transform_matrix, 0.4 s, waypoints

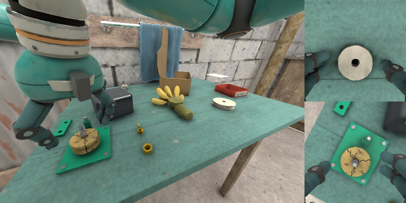R 380 72 67, 26 20 -94, 61 -79 0, 74, tips 0 -46 145, 12 45 147, -12 45 147. L 736 135 29, 36 2 -93, 5 -100 0, 76, tips 0 47 146, 12 -46 147, -12 -46 146. Base. Head -15 26. Camera 186 -24 202, 87 -24 -43, -26 -97 0
right matrix: 0.749 0.609 0.260 0.380 0.576 -0.793 0.199 0.072 0.328 0.001 -0.945 0.067; gripper: 0.074; thumb: 0.000 -0.046 0.145; index: 0.012 0.045 0.147; middle: -0.012 0.045 0.147
left matrix: 0.932 0.052 0.358 0.736 0.049 -0.999 0.018 0.135 0.358 0.001 -0.934 0.029; gripper: 0.076; thumb: 0.000 0.047 0.146; index: 0.012 -0.046 0.147; middle: -0.012 -0.046 0.146
base: 0.000 0.000 0.000
head: -0.264 0.449

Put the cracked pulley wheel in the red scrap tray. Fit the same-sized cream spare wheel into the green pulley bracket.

right matrix: 0.750 0.608 0.262 0.380 0.574 -0.794 0.199 0.072 0.329 0.001 -0.944 0.039; thumb: 0.000 -0.047 0.145
left matrix: 0.931 0.052 0.360 0.735 0.049 -0.999 0.017 0.135 0.361 0.002 -0.933 0.023
head: -0.267 0.449
